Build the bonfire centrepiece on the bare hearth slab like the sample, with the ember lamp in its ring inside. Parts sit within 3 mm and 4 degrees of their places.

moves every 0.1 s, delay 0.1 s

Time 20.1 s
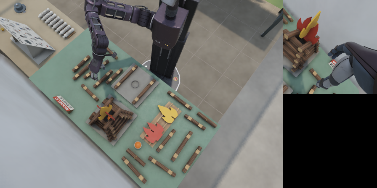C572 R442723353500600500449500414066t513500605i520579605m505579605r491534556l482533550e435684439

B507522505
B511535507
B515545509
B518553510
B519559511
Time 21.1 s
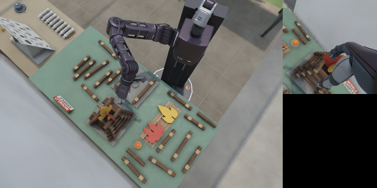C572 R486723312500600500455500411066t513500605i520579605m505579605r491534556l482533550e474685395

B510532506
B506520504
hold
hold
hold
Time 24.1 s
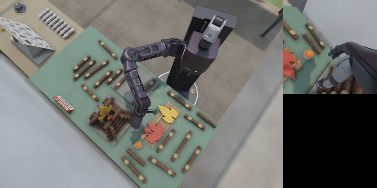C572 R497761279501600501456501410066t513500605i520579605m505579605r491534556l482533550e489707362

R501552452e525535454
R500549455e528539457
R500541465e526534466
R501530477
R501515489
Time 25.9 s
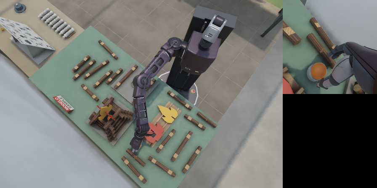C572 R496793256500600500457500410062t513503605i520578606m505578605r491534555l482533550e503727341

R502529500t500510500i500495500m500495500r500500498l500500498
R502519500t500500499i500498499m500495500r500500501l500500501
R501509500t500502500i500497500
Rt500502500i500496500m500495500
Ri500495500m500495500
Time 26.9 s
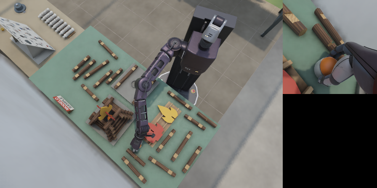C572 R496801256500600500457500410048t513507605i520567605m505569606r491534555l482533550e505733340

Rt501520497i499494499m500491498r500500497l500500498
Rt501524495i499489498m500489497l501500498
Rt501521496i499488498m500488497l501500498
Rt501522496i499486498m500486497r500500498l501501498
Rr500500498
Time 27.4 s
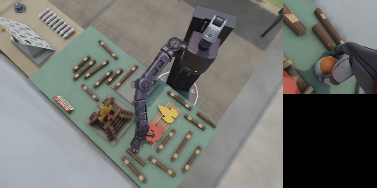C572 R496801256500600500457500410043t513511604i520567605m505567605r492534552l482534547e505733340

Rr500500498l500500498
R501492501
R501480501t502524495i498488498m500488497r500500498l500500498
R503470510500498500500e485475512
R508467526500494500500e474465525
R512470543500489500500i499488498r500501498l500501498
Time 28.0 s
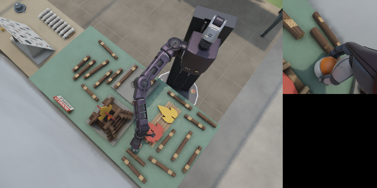C572 R497793258500600500459500409043t513510605i520566605m505566605r492533549l482534544e499724345

R515479557500485500500
R516487564501483499500
R516493567501483499500e468490556
R515495568501482499500e473495557
R513496569501482499500t501524495r500501499e475504564
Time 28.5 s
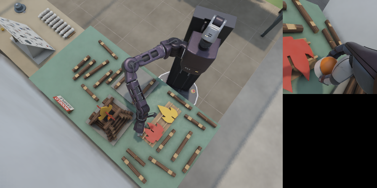C572 R502785283500600499480499402043t513510605i520566605m505566605r492534548l482535543e484717366

R508496570501481500500e479510569
R504496570501481500500e485515573
R500496569501481500500e492517576
R495496569501482499500
R490496567501482499500
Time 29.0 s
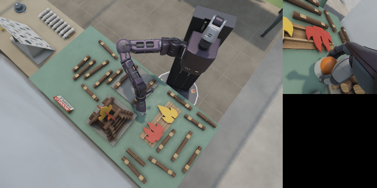C572 R505783317499600499511499401043t512510605i520566605m505566605r492535547l482535543e475722400

R485496567501482500500
R482497565501481500500
R479498564501482500500
R479505561501483499500e531525552
R480515557501484499500e530522542
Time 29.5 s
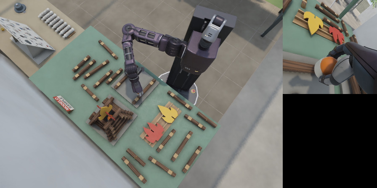C572 R497782350499600499540499409043t512510605i521566605m505566605r492535547l482535543e484734437

R485523543501487500500
R491527526501492500500
R496522511
R499512503
hold
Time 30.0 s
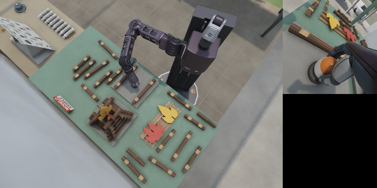C572 R490792369500600499556499417043t512510605i521566605m505566605r492535547l482535543e494741449

hold
Rt503524495r499501500
hold
hold
R500500499
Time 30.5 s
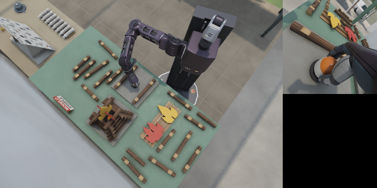C572 R490792369500600500556500417043t513510605i521566605m505566605r491536547l482535543e494741449

R500500498
hold
hold
hold
R501504499501499502500
R501509498
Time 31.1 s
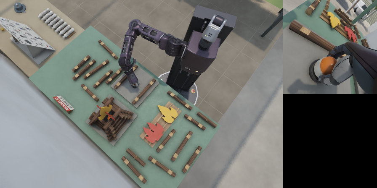C572 R490793368500600500556500417043t513510605i521566605m505566605r491536547l482535543e493740449

R501512498501499502500
R501511499
R501507499
hold
hold
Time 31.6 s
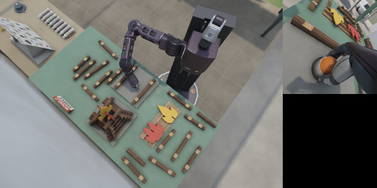C572 R490797368498600501557502418043t514510605i521566605m505566605r491536547l482535543e492740447

Rt500518497i499491499m500491498
Rt500506500i500497500m500497500
Rt500499500i500501500m500501500
Rt500497500i500503500m500503500
Rt500496500i500505500m500505500
Rt500494500i499509500m500509500r500499504l500499503
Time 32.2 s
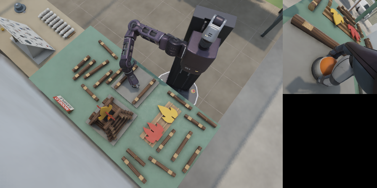C572 R490797368498600501557502418047t513508605i521567605m505568605r491536547l482535543e492740447

Rt500496500i499506500m500506500r500499503
Rt500498500r500498506l501498505
Rt499500500r500500503l500500503
Rt499501500r500500503
Rl500500501
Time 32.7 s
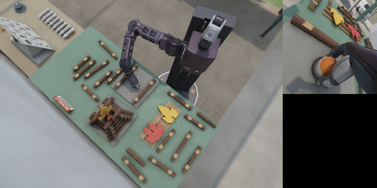C572 R490797368498600501557502418059t513503605i520575605m505575605r491535553l481534548e492740447

Rt500501500r500500502l501500501
hold
Rl501500501
R501493500
R501479499r500499501e503503503
R505466493t500504500i500495500m500495500l500499501
R512457483500499500500
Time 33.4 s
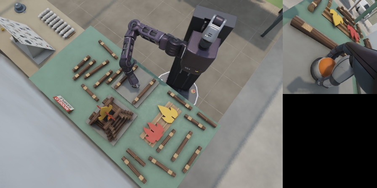C572 R490792368498600501557502418058t513504605i520575605m505575605r491534555l482533549e492740448

R523463469500497500500t500504500i500495500m500495500
R533476454500496500500t500504500i500495500m500495500
R540491445500496499500t500504500m500495500
R542500442500496499500t500504500i500497500
R543505442500496499500
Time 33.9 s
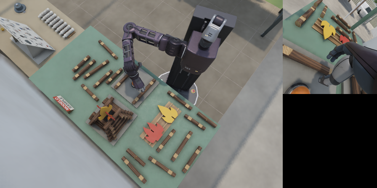C572 R504780349498600501561502421044t513510605i520567605m505566605r491534556l482532550e480730427

R544507441500495500500t500510499i500495500m500495499r500500498l500501499
R543507442499495500500t500503500i500498500m500498500r501500500l501500500e492475419
R543506442499495499500t500499500i500501500m500501500e502478418
R542506442499496499500t500496500r500500501l500500501
R543507441499496500500
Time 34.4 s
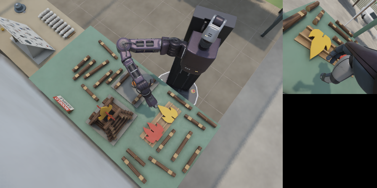C572 R523782323498600501567502426036t513515604i520564605m505564605r492534555l482533550e476720394

R543507441499496500500
R543506442499495500500e529501434
R543506443498495499500e534504439
R542507443498496500500
R542507442499496500500
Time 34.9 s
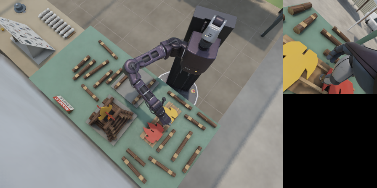C572 R544785294499600501573502432040t513513604i520566605m505566605r492534556l482533550e489718358

R542507442499496500500
R542507442499496500500
R541507443498496500500
R535508451498496500500
R527510463498497500500
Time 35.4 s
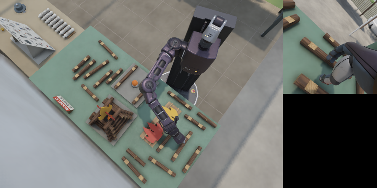C572 R565789265500600502578501437040t513513604i520566605m505566605r492534556l482533550e514729334

R516509478
R507505490
hold
hold
R499500500500500500500
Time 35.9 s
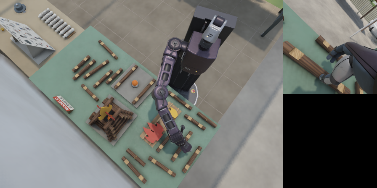C572 R573792255500600500580500439040t513513604i520566605m505566605r492534556l482533550e529736328

hold
hold
hold
hold
R501500502
hold
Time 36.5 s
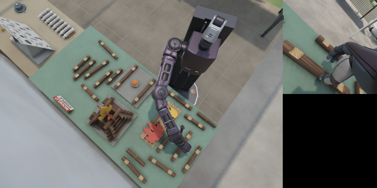C572 R572792255500600500580500439040t513513604i520566605m505566605r492534556l482533550e529736328

R501499502
Re500496499
hold
hold
R499510500t500501500i500499500
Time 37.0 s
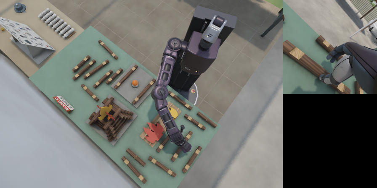C572 R573792255500600500580500439040t513513604i520566605m505566605r492534556l482533550e529735328

R498520499t500507500i500497500m500497500r500500499l501500499
R498526499t500503500r500501500l501500500
R500523500t500507499i500497499m500496499r500500499l500500499
R501516501t500503500i500495500m500496500r500500501l500500501
R501508501t500503500m500495500l500499500
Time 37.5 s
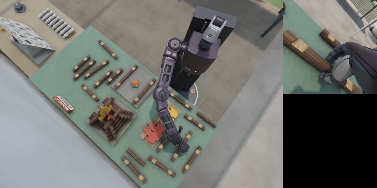C572 R572802255500600501580500439029t513519604i520562605m505561605r492534555l482533550e532742328

Rt500502501i500496501l501500500
Rt500503500i500495500m500495500
Rt500504500i500494500m500495500
Rt499500500i500496500m500501500
Rt500509498i500496499m500497499r500500499l500500499
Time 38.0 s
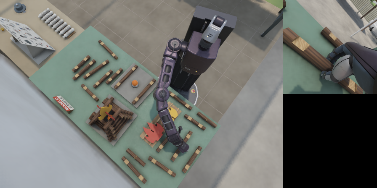C572 R572803255500600500580500439023t513520605i520556606m505556606r492534556l483533550e532742328

Rt501518495i499493497m500494497r500500497l500500498
Rt503524492i498489496m500490496
Rt502522492l500500498
Ri499488496m499489496r500500498l501500498
R501493501r500500498
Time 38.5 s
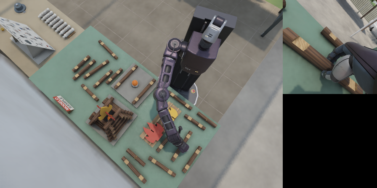C572 R572803255500600500580500439021t513523604i519556605m506556605r492534553l482533548e532742328

R501483501r500500498l500500498
R500474504499506501500
R500471510499514501500t503522493i498489497m500490496r500500498l500500498e475463504
R500473517500522500500
R501479520500526499500
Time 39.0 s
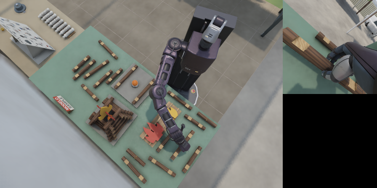C572 R572793257499600499572500430021t512523604i520556605m505556605r492533550l482533545e526734329

R501484522500528499500r500501498l500501499
R501486523501529499500e499457506
R501485524501530499500e494476507
R501485521500529499500e490494506
R500486516499525499500e491501504
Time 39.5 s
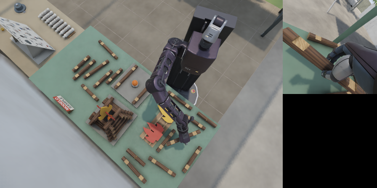C572 R571785269500600500526500404021t513523604i520556605m506556605r492534548l482534544e519712333

R501491511500518500500r500501499l500501499e496500502
R501495505500509500500
R502498502
hold
Rr499501499
hold
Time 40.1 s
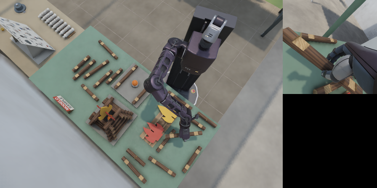C572 R571782272500600500511500401021t513523604i520556605m506556605r491536547l482535543e518712333

hold
hold
R502500501
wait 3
B499499500
B497494500
B492486500
B487477500
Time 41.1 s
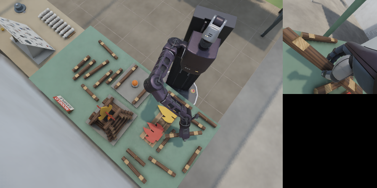C572 R571783273500600500511500401021t513523604i520556605m506556605r491536547l482535543e518712334

B483470500
B479463500
R499499501 B475456500
B472450500
B469446500
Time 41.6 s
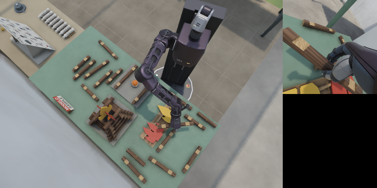C572 R557783290500600500511500401021t513523604i520556605m506556605r491536547l482535543e505712349

B467443500
B466440501
B466439501
B466439500
B466441500
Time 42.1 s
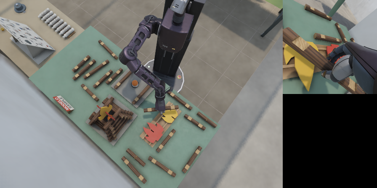C572 R531782321500600500511500401021t513523604i520556605m506556605r491536547l482535543e478712382

B467443500
B469445500
B472451500
B475457500
B479462500
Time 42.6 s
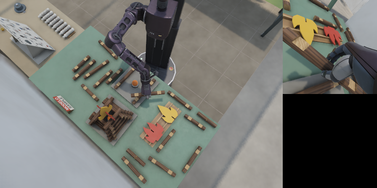C572 R512782344501600499511499401021t513523604i520556605m506556605r491536547l482535543e461712403

B483470500
B487477500
B492485500
hold
hold
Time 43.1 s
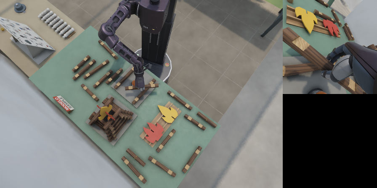C572 R502782356500600499511499401021t513523604i520556605m506556605r491536547l482535543e450712416

hold
Rt504522492
hold
hold
hold
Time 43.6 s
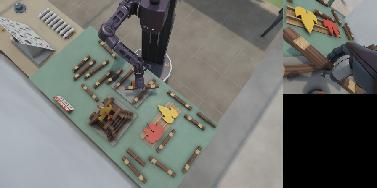C572 R503782355500600500511500401021t514523604i520556605m506556605r491536547l482535543e450712416

hold
R501493506500504500500
R502487514500510500500
R502488527500521500500t501521492i498487496
R503495538500529500500
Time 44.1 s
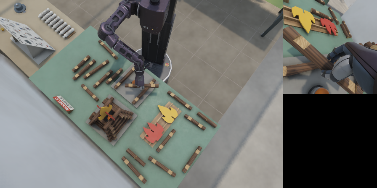C572 R503779360501600500497500400020t514523604i520556605m506556605r491536547l482535543e449709417

R504501545500535500500e517486496
R504506547501537500500e530480493
R503514544501535501500e532489490
R502522538501530501500e529500489
R502527526501520501500e522511489
